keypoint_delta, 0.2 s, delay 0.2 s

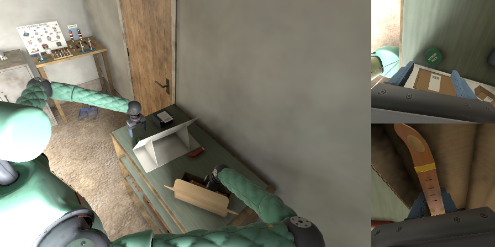R 159 1083 628, -29 95 12, -38 0 -93, 35. L -279 1021 1006, 0 100 0, 79 0 62, 86. Base. Camera 1135, 3 68 73, 100 -4 0

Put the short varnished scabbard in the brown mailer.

R499521499507499514495499486 L499498500501500499501500499
